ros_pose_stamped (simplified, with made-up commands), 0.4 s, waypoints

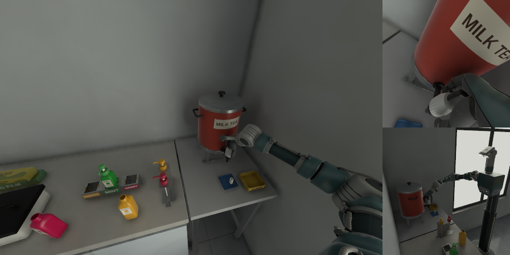R 568 -379 195, 0 0 -100, 97 -24 0, 51, tips 14 14 125, 24 79 125, 6 80 125, -10 40 66, -21 39 59. Base. Camera 137 -31 724, 78 -22 -58, -28 -96 0
pose: {position: {x: 0.5677, y: -0.3786, z: 0.1947}, orientation: {x: -0.789, y: -0.615, z: 0.000, w: 0.003}}
gripper: {position: 0.0506}
thumb: {thumb_x: 0.0143, thumb_y: 0.0138, thumb_z: 0.1245}
index: {index_x: 0.0237, index_y: 0.0792, index_z: 0.1252}
middle: {middle_x: 0.0063, middle_y: 0.0797, middle_z: 0.1248}
ring: {ring_x: -0.0098, ring_y: 0.0404, ring_z: 0.0661}
little: {little_x: -0.0210, little_y: 0.0388, little_z: 0.0595}
base: {forward: 0.0000, left: 0.0000, turn_left: 0.000}

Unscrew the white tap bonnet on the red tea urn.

pose: {position: {x: 0.5694, y: -0.3789, z: 0.1951}, orientation: {x: -0.963, y: -0.268, z: -0.001, w: 0.001}}
gripper: {position: 0.0429}
thumb: {thumb_x: 0.0153, thumb_y: 0.0188, thumb_z: 0.1245}
index: {index_x: 0.0237, index_y: 0.0742, index_z: 0.1252}
middle: {middle_x: 0.0063, middle_y: 0.0757, middle_z: 0.1248}
ring: {ring_x: -0.0099, ring_y: 0.0400, ring_z: 0.0655}
little: {little_x: -0.0206, little_y: 0.0388, little_z: 0.0594}
base: {forward: -0.0001, left: 0.0000, turn_left: -0.001}
